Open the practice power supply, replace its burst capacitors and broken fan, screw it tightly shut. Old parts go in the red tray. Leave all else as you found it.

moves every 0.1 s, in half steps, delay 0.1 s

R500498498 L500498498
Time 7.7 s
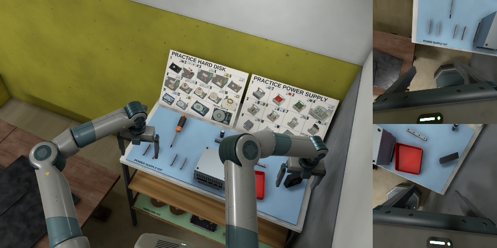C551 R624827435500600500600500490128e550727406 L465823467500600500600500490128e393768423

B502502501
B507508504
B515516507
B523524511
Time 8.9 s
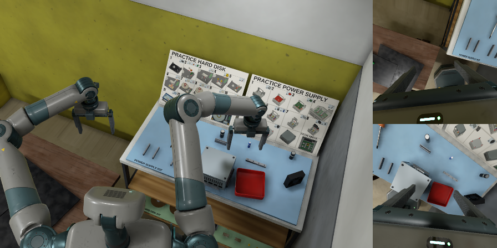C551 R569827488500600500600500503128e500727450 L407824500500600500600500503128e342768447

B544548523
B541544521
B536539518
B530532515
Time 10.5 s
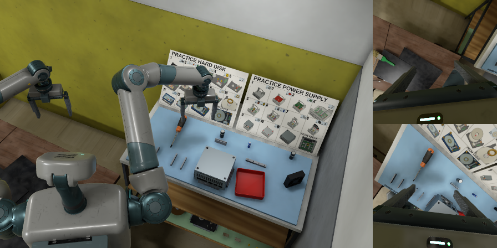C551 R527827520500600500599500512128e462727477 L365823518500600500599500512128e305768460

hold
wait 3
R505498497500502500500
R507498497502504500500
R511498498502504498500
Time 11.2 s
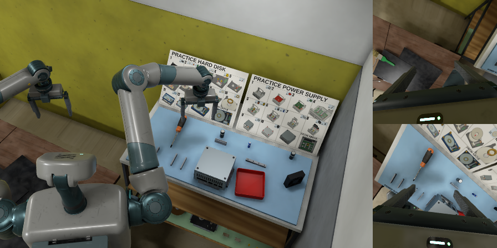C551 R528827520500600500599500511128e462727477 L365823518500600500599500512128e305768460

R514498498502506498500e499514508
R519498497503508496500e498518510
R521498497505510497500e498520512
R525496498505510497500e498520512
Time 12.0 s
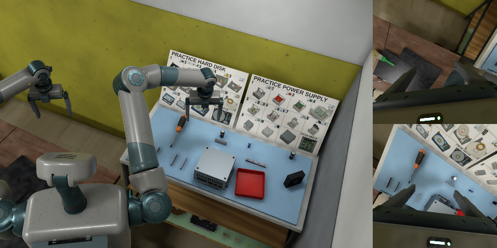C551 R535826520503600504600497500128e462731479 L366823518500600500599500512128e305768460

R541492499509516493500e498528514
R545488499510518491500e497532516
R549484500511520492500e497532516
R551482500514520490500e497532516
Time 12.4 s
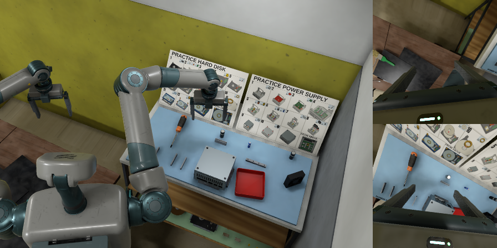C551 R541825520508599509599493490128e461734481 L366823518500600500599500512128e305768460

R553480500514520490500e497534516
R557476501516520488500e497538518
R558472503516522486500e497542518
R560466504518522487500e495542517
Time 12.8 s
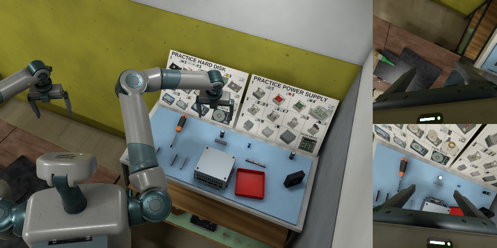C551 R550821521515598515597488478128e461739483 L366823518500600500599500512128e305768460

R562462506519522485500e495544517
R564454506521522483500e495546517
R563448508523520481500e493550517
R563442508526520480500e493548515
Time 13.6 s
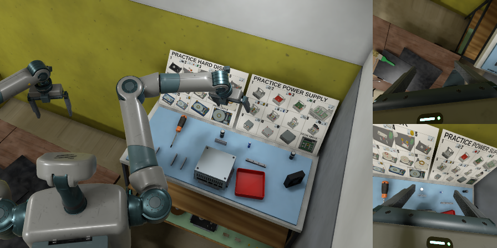C551 R569804524539586533586479454128e459753488 L366823518500600500599500512128e305768460

R545400520533510473500e492558513
R539392523533508469500e490560511
R528382527535506469500e490564511
R518376529536502467500e489564508
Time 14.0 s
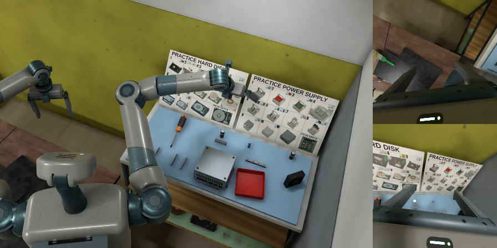C551 R575789528553572544580475445128e458761489 L366824518500600500599500512128e305768460

R505368531536498465500e489568508
R493364531533494461500e487570506
R481364531527490458500e487578506
R471370530516486450500e489580504
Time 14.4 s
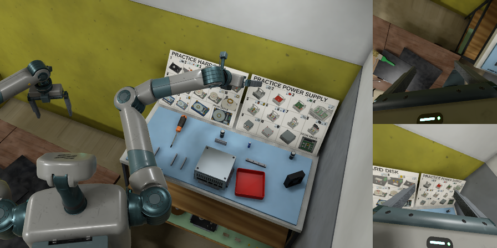C551 R575768533564552556576470442128e457771490 L366823518500600500599500512128e305768460

R465382527497484441500e495590505
R465402519471482428500e500592502
R472428510446486420500
R482454499426490417500
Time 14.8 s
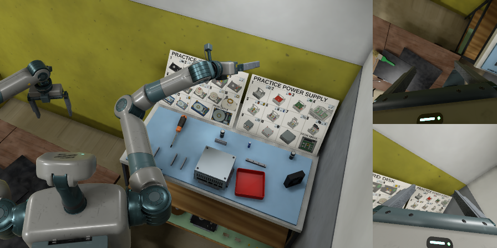C551 R570751537574533559565440453128e456783491 L365823518500600500599500512128e305768460

R493474491414496417500e511584498
R501484484407502422500e509580495
R505488481401506425500e513572496
R506486477396510428500e515568494
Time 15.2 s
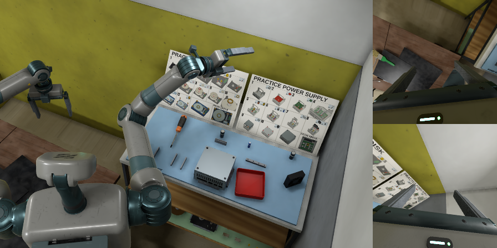C551 R569748535586524545531405493128e458795491 L365824518500600500599500512128e305768460

R504482474392512430500e515570492
R498476475390516431500e519564493
R491468478386518431500e520566491
R482456485382524430500e524566490
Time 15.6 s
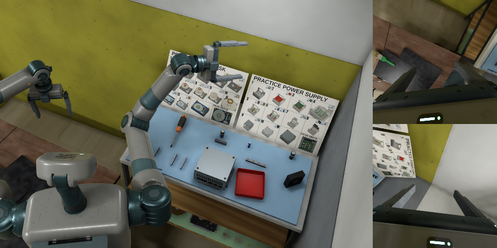C551 R569745532595512527497413549128e460805490 L365823518500600500599500512128e305768460

R470440495376528425500e528566488
R451412512370536416500e538564490
R424376544372542402500e554560493
R394340588388542389500e575544500
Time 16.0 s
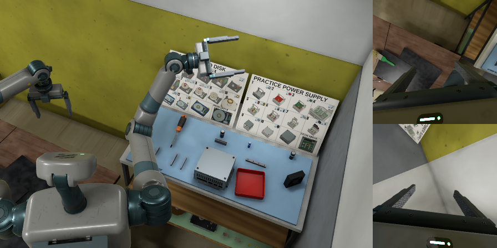C551 R562733533598482512483470594128e465815488 L365823518500600500599500512128e305768460

R373324633415530385500e592518509
R366328667445508388500e605490517
R370352688464486397500e614472519
R389388699468468408500e623460518
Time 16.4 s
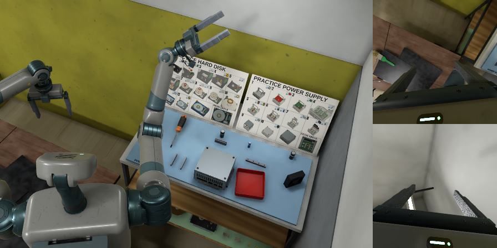C551 R543707556574434517492516598128e479815490 L365823518500600500599500512128e305768460

R424434692465464419500e638460510
R473480668459472430500e648470500
R526516624457488440500e654486487
R573536573458506447500
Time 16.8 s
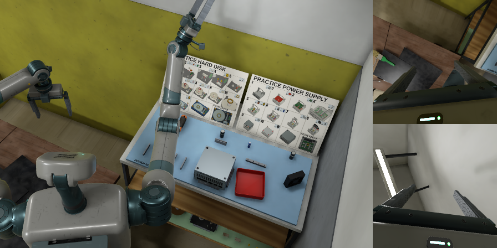C551 R534700583539417540490540591128e500810491 L365823518500600500599500512128e305768460

R603542525464522450500
R618538483470532450500
R618530450476540449500
R609522431480544446500
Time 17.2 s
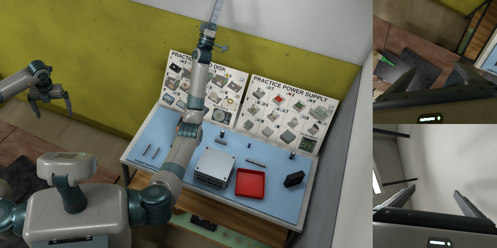C551 R551707585524417551516555582128e523814484 L366823518500600500599500512128e305768460

R592516420485548445500e652522415
R577510415485548443500e649514407
R560508415485546441500e642506401
R544506416486544439500e634498396
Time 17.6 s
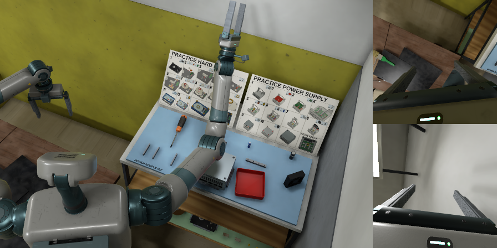C551 R565709573512417554552552568128e546818470 L366823518500600500599500512128e305768460

R527506419486544437500e627488395
R514506425486542437500e619478392
R501506429484540435500e611468390
R488510435484538435500e603458391
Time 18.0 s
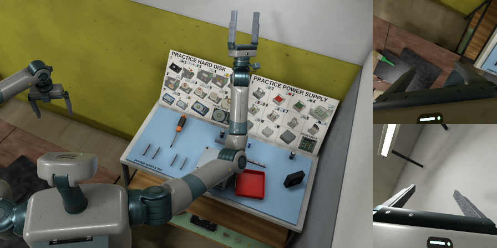C551 R569711561498420560581534548128e565816453 L366823518500600500599500512128e305768460

R477512440485536433500
R466518446485534433500
R459522451483532430500
R452528456483528430500
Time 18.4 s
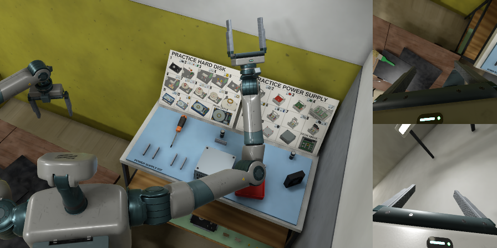C551 R565714553483430569596505529128e579809436 L366823518500600500599500512128e305768460

R446534461483526430500
R441542464483524430500
R436550467483522430500
R434556469481520430500
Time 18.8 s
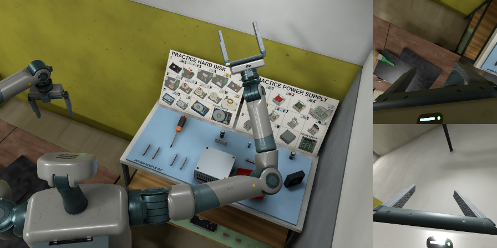C551 R557720548470446578594471516128e588795420 L366823518500600500599500512128e305768460

R432562469481518430500
R434568469481516430500
R438576472481514432500
R446580473481514432500
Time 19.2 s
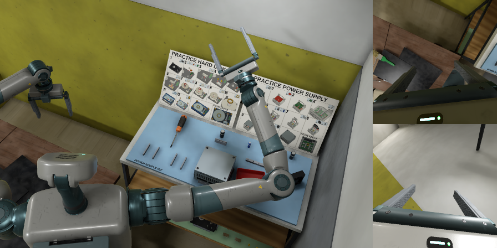C551 R547730545461467586579440512128e592777407 L366823518500600500599500512128e305768460

R459586477478514434500
R476590486476518433500
R500590498474522433500
R528584513474530433500
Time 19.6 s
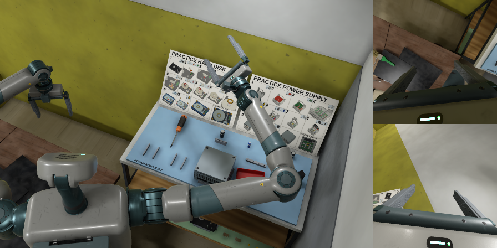C551 R542744542463492592554417515128e591758398 L366823518500600500599500512128e305768460

R557570525476536437500e462376500
R579552535479542442500
R595532542482546448500
R604516543483546453500
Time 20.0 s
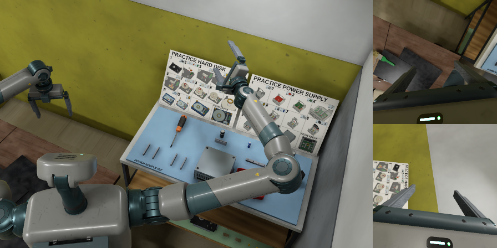C551 R553754548483512598529406517128e585741399 L366823518500600500599500512128e305768460

R604500543487546455500
R599488540491546458500
R591480537495544459500e458448560
R583474536496544461500e459456562
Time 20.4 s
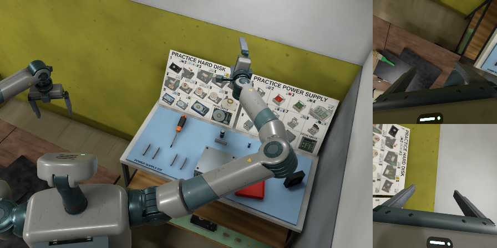C551 R569754555511519597510402518128e578729406 L366823518500600500599500512128e305768460

R574470532498542461500e459462566
R562466532498540463500e456462570
R550462530500536464500e454466572
R538460528500534465500e454470574
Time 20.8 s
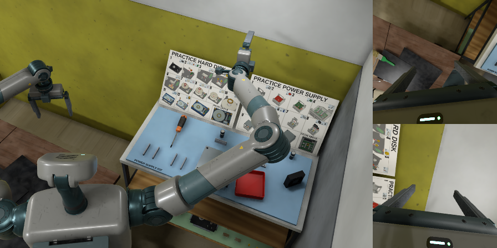C551 R580750560535516592494402519128e572722415 L366823518500600500599500512128e305768460

R530462527502532466500e454476574
R520462528501530468500e451480575
R510464526503528470500e451484575
R502466525503526470500e451488575
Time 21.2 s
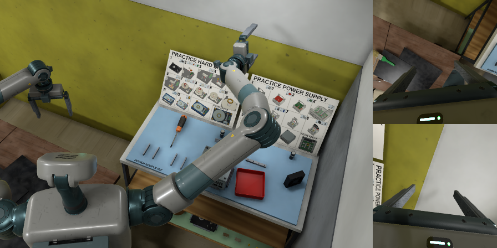C551 R584744565552508585480404521128e565719426 L366823518500600500599500512128e305768460

R494468523503524472500e451494575
R488470522504522472500e452498573
R482474523504522474500e452502573
R476478522504520476500e452504573
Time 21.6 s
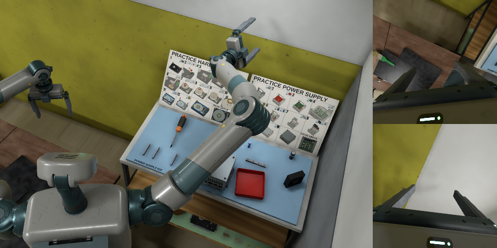C551 R584740569563498578469408523128e558718436 L366823518500600500599500512128e305768460

R472480520504520478500e454508572
R469484519506518479500e455510568
R467488517505516481500e455512564
R465490517505514481500e456516562
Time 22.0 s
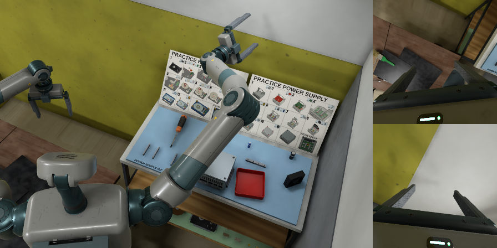C551 R579738573570489571461411525128e551719446 L366823518500600500599500512128e305768460

R463494514505514483500e458518558
R464494512505514485500e460520556
R464498510504512487500e461520554
R462498510504512487500e463520551
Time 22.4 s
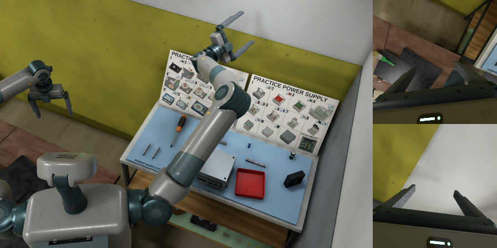C551 R574737576574481565455414526128e546721454 L366823518500600500599500512128e305768460

R464502508504510487500e464522549
R465504506504510488500e466522547
R466504507504508488500e467522543
R467506505504508490500e469522540
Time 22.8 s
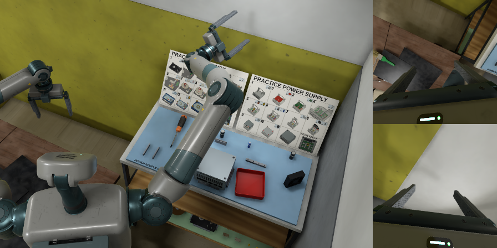C551 R569738578576475561451417527128e541723460 L366823518500600500599500512128e305768460

R467506503504508490500e470522538
R469506501503506492500e474522534
R473506502503506494500e474520532
R476504500503506494500e477520529
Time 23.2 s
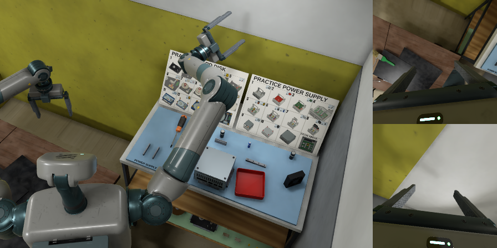C551 R564740579577471557449419528128e537726464 L366823518500600500599500512128e305768460

R478504500503504494500
R480504499503504494500
R484504499
R486502498
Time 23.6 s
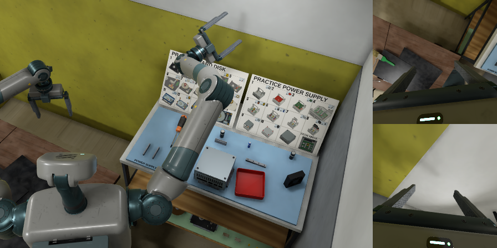C551 R561741579577468555447420528128e535728467 L366823518500600500599500512128e305768460

R490502498500502498500
R492500497
R494500497
hold
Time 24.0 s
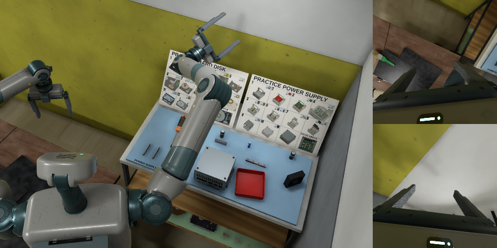C551 R560742579577468555447420528128e534728468 L366823518500600500599500512128e305768460

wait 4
R499494496
R497494493
hold
hold
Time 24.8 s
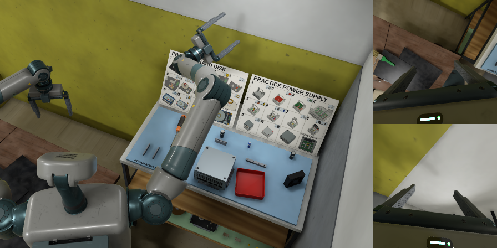C551 R559741579577467555447420528128e534728468 L366823518500600500599500512128e305768460

hold
hold
R496502485503502507500e511518506
R495508471505506517500e524526502
R494518452510508528500e535530498
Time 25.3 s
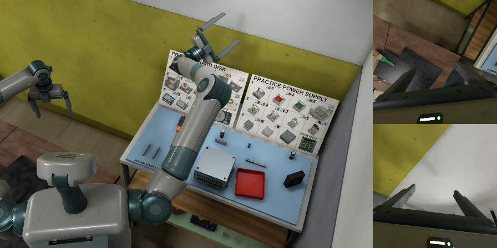C551 R559741578578468554448419528128e535729468 L366823518500600500599500512128e305768460

R492524438512510536500e534522493
R489530429515510543500
R488532425515512547500
R486532425515512547500
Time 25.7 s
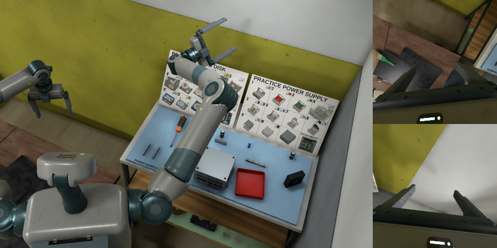C551 R558746569585481549466409525128e541731465 L366823518500600500599500512128e305768460

R484532424515514547500
R484534422515514547500
R484534422514514549500
R484534422514512549500e517492481
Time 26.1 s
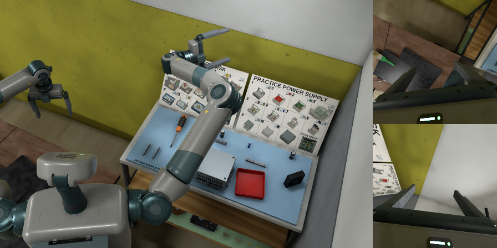C551 R555751558591500542492402518128e545731462 L366823518500600500599500512128e305768460

R484534424514512549500e516486476
R482534424515512547500e511474471
R480534424514514549500e509468467
R478534423512514549500e506460462
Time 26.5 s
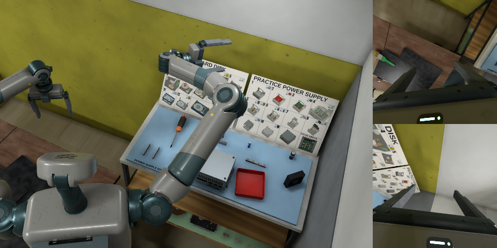C551 R553757547590521537519402510128e548728457 L366823518500600500599500512128e305768460

R478534425512514549500e513466460
R478534425512512549500e517468456
R478534425514512549500e526478454
R478534425514514549500e526478450
